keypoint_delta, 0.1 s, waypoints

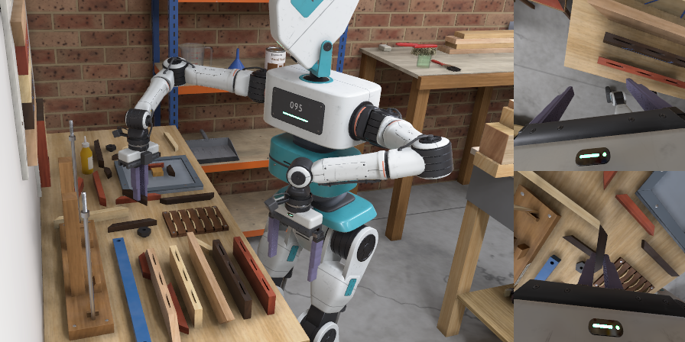R -328 856 1628, 0 100 0, 61 0 79, 18. L 137 819 1222, 0 100 0, -70 0 72, 128. Base. Camera 957, 2 42 91, 100 -6 0

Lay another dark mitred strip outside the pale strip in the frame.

R481500599506500519490500485 L499500500501501500501501500
